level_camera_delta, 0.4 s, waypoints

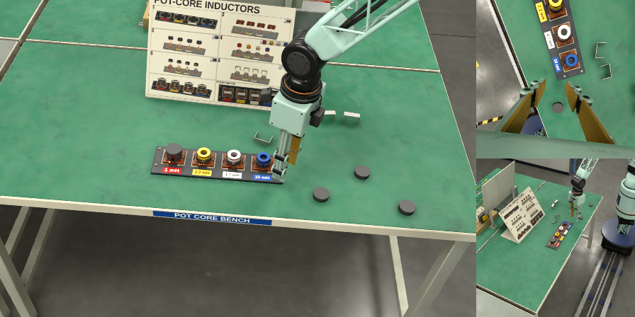R 163 975 903, -2 100 1, 48 0 88, 56. Base. Camera 1065, 3 73 68, 100 -5 0

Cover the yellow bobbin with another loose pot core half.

R598528472500453496500
